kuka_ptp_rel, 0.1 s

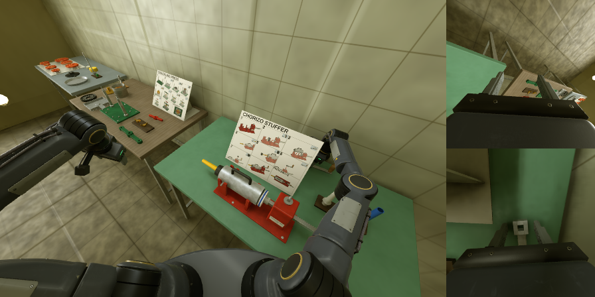R joints 44 76 66 25 110 -84 -81, 607 -524 18, 9 16 -98, 85 -53 0, 56. L joints 82 33 104 105 -75 85 17, 437 393 292, 33 29 -90, 12 93 35, 72. Torso joints 536. Base. Head -2 46. Camera 54 -3 731, 69 -2 -72, -3 -100 0

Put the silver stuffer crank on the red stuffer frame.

R: PTP_REL {A1 -0.11, A2 0.17, A3 -0.04, A4 -0.13, A5 -0.04, A6 0.11, A7 0.00}
